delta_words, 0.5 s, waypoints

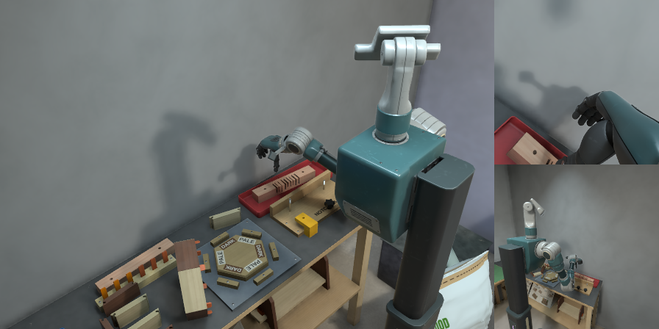R 23 1001 1403, -15 95 26, -64 -30 71, 63, tips 17 -4 125, 21 76 125, 4 73 126, -13 79 122, -27 85 109. Base. Camera 1186, -3 59 81, 100 5 0

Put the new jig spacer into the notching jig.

R left 111 up 24 near 110 tipaway 13 ccw 4 tipleft 2 close 1t500500500i500501500m500501500r500500500l500501500
